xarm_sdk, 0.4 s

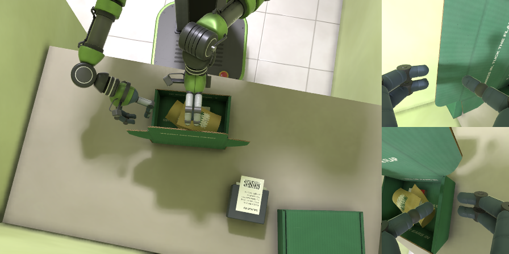R 535 -156 123, 45 44 -78, 22 -90 -38, 34, tips 0 -26 129, 12 25 131, -12 25 131. L 570 13 316, 91 1 -42, -42 -3 -91, 48, tips 0 33 130, 12 -32 131, -12 -32 131. Base. Camera 777 32 1383, -18 -2 -98, -9 100 0
right.set_servo_cartesian([535.3, -156.4, 123.2, -153.9, -30.2, -0.3])
right.set_gripper_position(230)
right.move_thumb(0.0, -26.0, 129.2)
right.move_index(11.5, 25.3, 131.0)
right.move_middle(-11.5, 25.0, 130.5)
left.set_servo_cartesian([570.5, 12.8, 316.3, -114.9, -1.1, -88.9])
left.set_gripper_position(323)
left.move_thumb(0.0, 33.1, 129.6)
left.move_index(11.5, -31.9, 130.6)
left.move_middle(-11.5, -31.9, 130.6)
base.move(0.0, 0.0, 0.0)

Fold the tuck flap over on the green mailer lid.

right.set_servo_cartesian([535.5, -157.1, 123.2, -153.9, -30.2, -0.3])
right.move_thumb(0.0, -26.1, 129.2)
right.move_index(11.5, 25.4, 130.9)
right.move_middle(-11.5, 25.1, 130.5)
left.set_servo_cartesian([572.2, 14.1, 316.8, -114.2, -0.2, -90.3])
left.set_gripper_position(324)
left.move_thumb(0.0, 33.2, 129.5)
left.move_index(11.5, -32.0, 130.5)
left.move_middle(-11.5, -31.9, 130.5)
